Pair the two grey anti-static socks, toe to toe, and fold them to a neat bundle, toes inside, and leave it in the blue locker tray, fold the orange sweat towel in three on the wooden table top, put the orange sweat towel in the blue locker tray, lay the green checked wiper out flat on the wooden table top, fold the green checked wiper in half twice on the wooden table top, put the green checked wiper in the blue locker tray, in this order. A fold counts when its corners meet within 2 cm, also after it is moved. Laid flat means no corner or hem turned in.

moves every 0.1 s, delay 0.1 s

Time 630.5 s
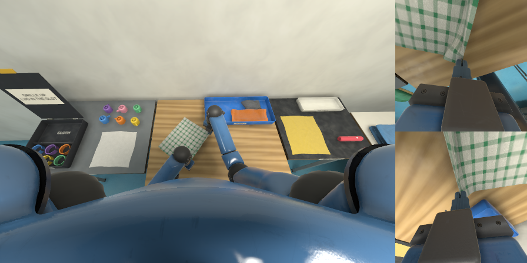C563 R518694351501600499417501556002e544646277 L480695296502600502583499444002e435649229 E500563

R468472524496500495500 L468473523503500496500
R466477526496499494500 L465478525504500496500
R463486527498499494500 L463486526503500495500
R463495526499500493500 L463495527501501494500
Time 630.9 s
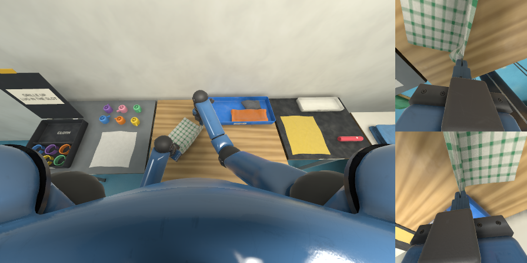C563 R503685362510599494417511555002e532635294 L465685306510599506583495444002e442650228 E500563

R467504523500501493500 L467505523499501494500
R472512520501501494500 L471513520498501494500
R475518518505500494500 L474518519497501494500
R476522518514501494500 L475521518494501494500
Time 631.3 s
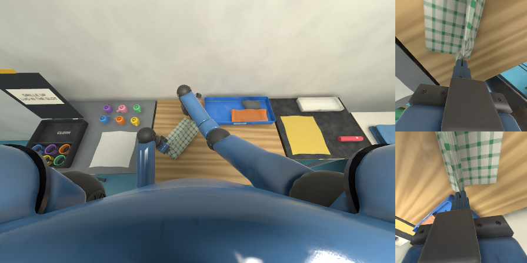C563 R489689371520598496420519556002e519620306 L452689316520598503581485443002e447651236 E500563

R477525517522502494500 L476524517492501494500
R479526515527502494500 L479525515491501494500
R483524512528502495500 L483523512491500495500
R488519508523501496500 L487518508493500497500
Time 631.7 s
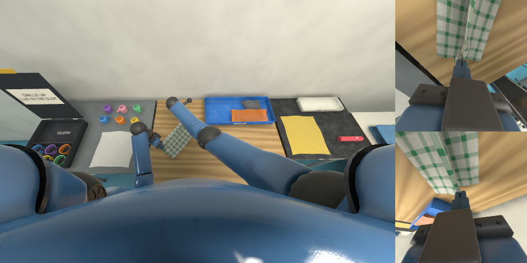C563 R481698377528593526422506563002e512619303 L443699322529595492578472444002e446652248 E500563

R492513506516501498500 L491512505495501498500
R496506503508500500500 L496505502
hold
L501500499
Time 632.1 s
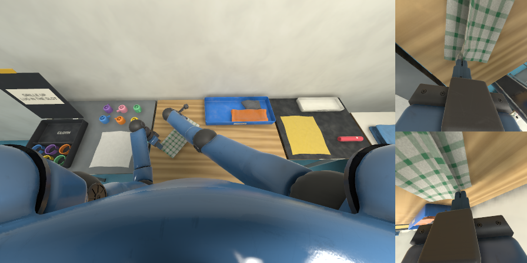C563 R477703379530585543423495563002e508619300 L440703324531594486577466446002e444651255 E500563

hold
R500502501499499501500 L499502501499500500500
R499507505497496505500 L498507505497500500500
R499511508495493509500 L497511508496501500500
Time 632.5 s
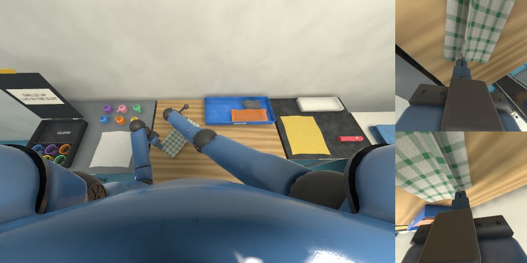C563 R477704380527586543422494562002e508619300 L440704324531594485577466446002e444651256 E500563

R500512509494492511500 L497512510496501500500
R499509507495494509520 L498509508496500500520
R500505503497497505500 L499504503
hold
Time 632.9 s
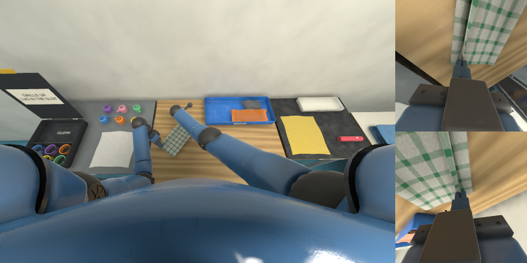C563 R477708383512592537417489555004e513620303 L439709328532593479576462448002e442650263 E500563

hold
hold
hold
R497497502500500501522 L498497503502500503522
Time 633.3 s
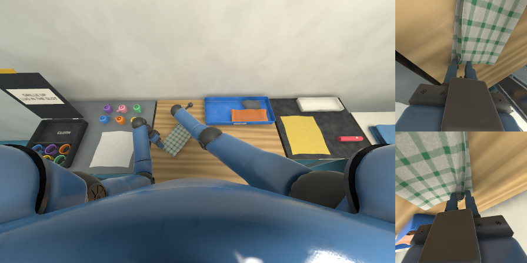C563 R477708383511592537417488555022e513620303 L439709328531593479576462448022e442650263 E500563

R490490506501499503500 L492488507506500509500
R486483508501499504500 L489481509509500513500
R488480505499499502500 L490481509510500514500
R492483503498500501500 L493486506509500512500
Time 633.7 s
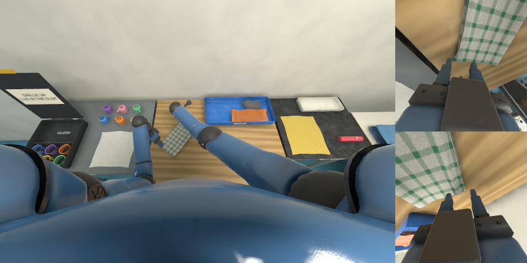C563 R472702386507593537417485554044e512618304 L435702331515598490581482444044e444651259 E500563

R496492501 L497492503505500507500
hold
R500500500
hold
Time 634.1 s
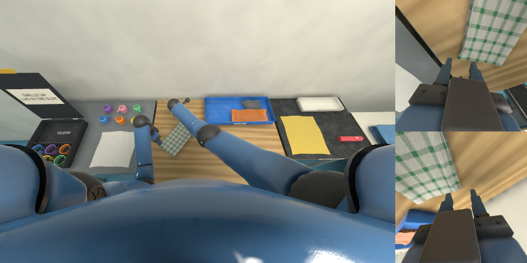C563 R471700386507593536417485554044e512617304 L434700332509599495582490444044e444651257 E500563

L499500500
R500500494500503501487 L500500500500504500487
R498500480499511503500 L500500499501512500500
R496500465498521505500 L500500498502521500500
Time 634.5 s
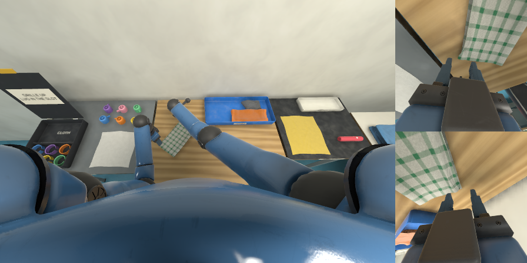C563 R471700384507593535420484558043e512619303 L434701332509599494579490440043e444651257 E500563

R494500454497528506500 L501500497503528501500
R493501446496531507500 L501500496504532501500
R492501444496533507500 L500500496504533500500
R492501444495534507500 L500501497504533501500
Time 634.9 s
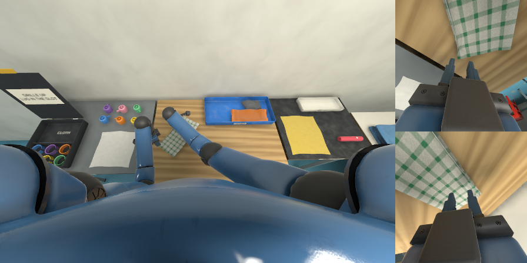C563 R468700360512596526459481589031e516633288 L434701331506600497541495409031e445651255 E500563

R492501444495533507500 L501501498504534501500
R491501444496533508500 L501501498504534501500
R491501445496534508500 L501500498504534501500
R491500445495533507500 L501500497503533501500
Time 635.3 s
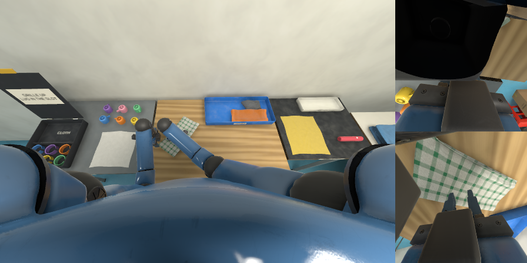C563 R464700335510599514510485598031e520640276 L434701330503600500490501401031e446651251 E500563

R491500446495532507500 L501500497503533500500
R491501450496530507500 L501501498503530500500
R492501460497525506500 L501501498503524501500
R495500473497517504500 L501500499502517501500
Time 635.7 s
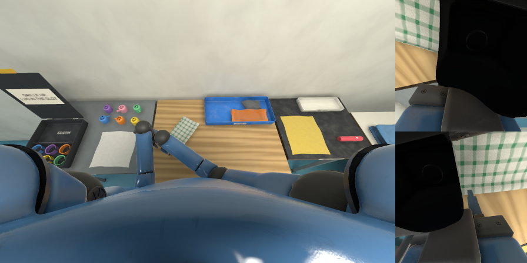C563 R461701314504600505552493585031e525645267 L435702329503600504448505415031e446652248 E500563

R497500487498508502500 L500500500501508500500
L500500500
hold
R500500501
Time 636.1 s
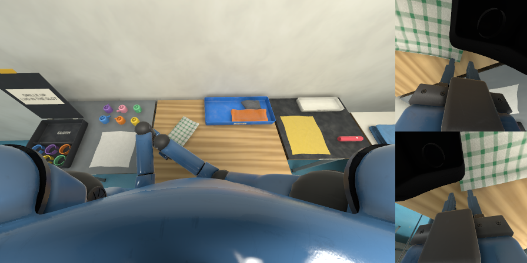C563 R460701310503600503558496581031e526645265 L435702329503600504442505419031e446652248 E500563

hold
hold
R500506503500499500500 L501505501
R500514507 L502513503500499500500
R500518507500499500500 L503517503
